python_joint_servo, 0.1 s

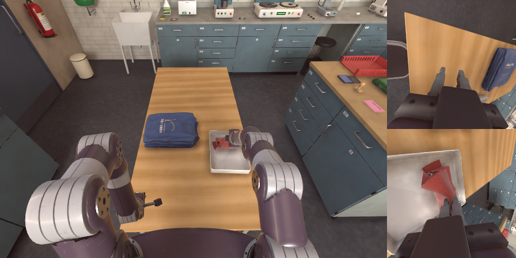R joints 3 72 28 42 2 -1 -93, 693 -224 928, 62 -3 -78, 78 -2 62, 9. L joints 10 23 76 101 0 -48 81, 319 235 934, 47 8 -88, 88 0 47, 31. Torso joints 887. Base. Head 0 48. Camera 23 0 1762, 67 0 -74, 0 -100 0
right.servo_j([0.055, 1.255, 0.491, 0.738, 0.042, -0.014, -1.632])
right.gripper.move(0.009)
left.servo_j([0.176, 0.400, 1.329, 1.757, 0.001, -0.841, 1.410])
left.gripper.move(0.031)
torso.move(0.887)
base.move(0.000, 0.000, 0.000)
head.move(0.001, 0.838)

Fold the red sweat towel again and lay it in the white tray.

right.servo_j([0.055, 1.264, 0.483, 0.731, 0.035, 0.001, -1.625])
right.gripper.move(0.005)
left.servo_j([0.176, 0.405, 1.317, 1.767, 0.001, -0.846, 1.410])
